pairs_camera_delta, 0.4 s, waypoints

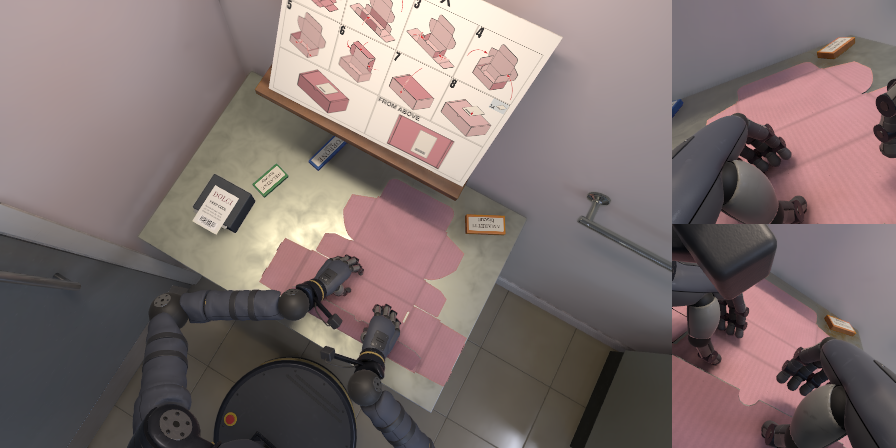R 92 249 1141, -4 0 100, 49 -87 2, 42, tips 15 19 125, 21 76 125, 4 76 125, -12 77 122, -28 79 110. L 45 154 1204, 41 25 88, -51 86 -1, 42, tips 16 -19 124, 21 -76 126, 4 -76 125, -12 -77 122, -27 -79 109. Base. Camera 1231, 0 -22 -98

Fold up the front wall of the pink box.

R: position x=+0 y=+0 z=+0 rotation rx=+0.2 ry=+0.1 rz=+0.1 grip=-7 thumb thumb_x=+0 thumb_y=+7 thumb_z=-1 index index_x=+0 index_y=+0 index_z=+0 middle middle_x=+0 middle_y=+0 middle_z=+0 ring ring_x=+0 ring_y=+0 ring_z=+0 little little_x=+0 little_y=+0 little_z=+0 | L: position x=-1 y=+6 z=+17 rotation rx=+0.1 ry=-0.7 rz=+0.1 grip=+19 thumb thumb_x=-7 thumb_y=+19 thumb_z=+0 index index_x=+0 index_y=+0 index_z=+0 middle middle_x=+0 middle_y=-1 middle_z=+0 ring ring_x=+0 ring_y=+0 ring_z=+0 little little_x=+0 little_y=-1 little_z=+0
